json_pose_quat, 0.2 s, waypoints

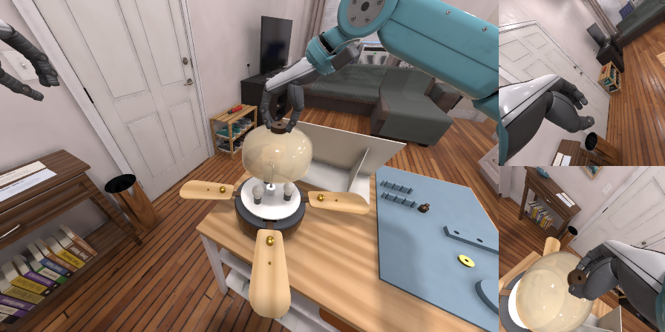R 537 -68 376, 0 0 -100, 53 85 0, 30, tips 15 22 124, 22 67 126, 4 68 125. L 507 388 467, 34 1 -94, -94 -5 -34, 26, tips 15 -26 124, 21 -68 125, 5 -68 125. Base. Head 0 39. Camera 173 0 545, 78 0 -63, 0 -100 0
{"right": {"position": [0.537, -0.068, 0.376], "rotation": [0.002, 0.278, 0.961, -0.001], "gripper": 0.030, "thumb": [0.015, 0.022, 0.124], "index": [0.022, 0.067, 0.126], "middle": [0.004, 0.068, 0.125]}, "left": {"position": [0.507, 0.388, 0.467], "rotation": [0.124, -0.714, 0.678, -0.122], "gripper": 0.026, "thumb": [0.015, -0.026, 0.124], "index": [0.021, -0.068, 0.125], "middle": [0.005, -0.068, 0.125]}, "base": [0.000, 0.000, 0.000], "head": [0.000, 0.681]}

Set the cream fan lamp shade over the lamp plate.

{"right": {"position": [0.537, -0.067, 0.355], "gripper": 0.015, "thumb": [0.017, 0.043, 0.119], "index": [0.021, 0.054, 0.122], "middle": [0.004, 0.061, 0.123]}, "left": {"position": [0.507, 0.388, 0.466], "middle": [0.005, -0.067, 0.125]}, "head": [-0.001, 0.682]}
